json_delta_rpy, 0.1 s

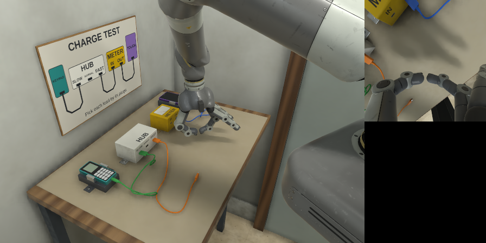R 570 53 59, -2 -9 -100, -29 -95 9, 5, tips 0 -15 158, 30 125 157, 0 13 160, -30 124 157. Base. Camera -57 481 591, 73 -42 -54, -51 -86 0

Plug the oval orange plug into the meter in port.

{"arm": {"position": {"x": -21.4, "y": 15.6, "z": -2.2}, "rotation": {"roll": -0.4, "pitch": 0.2, "yaw": -6.0}}}
